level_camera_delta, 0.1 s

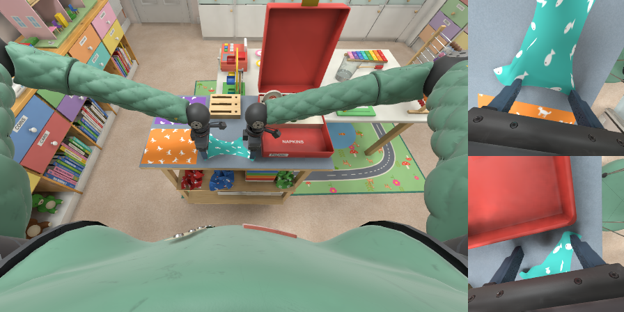R 80 680 423, -1 100 -1, -2 -1 -100, 82. L -126 680 423, 0 100 0, 0 0 -100, 83. Base. Head 0 60. Camera 1453, 0 87 49, 100 0 0

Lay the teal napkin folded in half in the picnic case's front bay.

R499503499501500500501 L499504500500500501501
